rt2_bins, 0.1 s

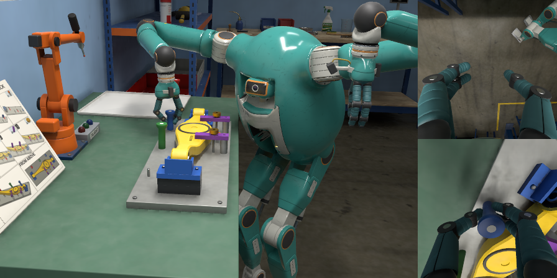R 364 -220 859, -6 3 -100, -96 26 6, 13, tips 0 -15 144, 12 15 146, -12 16 146. L 296 464 1034, 0 -1 -100, -76 -65 1, 59, tips 0 39 145, 12 -38 147, -12 -38 147. Base. Camera 1238 979 1330, -63 -70 -34, -75 66 3

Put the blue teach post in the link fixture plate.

0 128 128 126 128 128 128 255 128 128 128 128 128 128 128 128 128 128 128 128 128 128 128 133 128 128 128 128 128 128 128 128 128 128 128 128
